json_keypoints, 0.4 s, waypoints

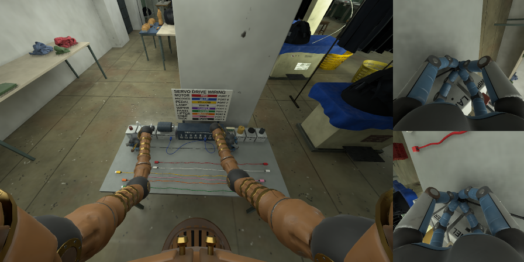R 720 -313 36, -7 -64 -77, 76 47 -46, 13, tips 0 -14 174, 17 -4 175, -3 19 176, -11 0 173. L 745 526 35, 12 62 -77, -59 67 45, 12, tips 0 14 174, 18 4 176, -4 -17 176, -12 0 172. Base. Head 0 50. Camera 116 1 973, 64 0 -77, 0 -100 0
{"right": {"points": [728.5, -236.9, 128.2, 707.8, -321.2, 43.7, 732.8, -305.7, 28.6], "thumb": [0.0, -13.8, 174.0], "index": [17.4, -4.1, 175.5], "middle": [-3.3, 18.8, 175.5], "ring": [-11.5, 0.0, 172.8]}, "left": {"points": [730.7, 451.3, 127.5, 735.9, 537.0, 42.1, 754.9, 515.3, 27.5], "thumb": [0.0, 14.5, 174.0], "index": [17.6, 4.3, 175.9], "middle": [-4.3, -17.4, 175.7], "ring": [-12.3, 0.0, 172.1]}, "base": [0.0, 0.0, 0.000], "head": [-0.001, 0.872]}

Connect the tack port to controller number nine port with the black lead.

{"right": {"points": [728.5, -234.2, 151.0, 713.3, -315.9, 63.8, 728.4, -306.5, 54.6], "thumb": [0.0, -12.9, 173.5], "index": [8.4, -0.4, 170.5], "middle": [0.5, 10.5, 170.6], "ring": [-9.3, -0.2, 171.9]}, "left": {"points": [729.1, 448.5, 149.8, 738.6, 530.8, 62.4, 750.2, 517.3, 53.3], "thumb": [0.0, 14.1, 173.8], "index": [8.8, 0.3, 171.2], "middle": [-0.3, -8.6, 171.0], "ring": [-11.1, 0.0, 171.5]}, "base": [0.0, -0.1, -0.001], "head": [0.007, 0.876]}
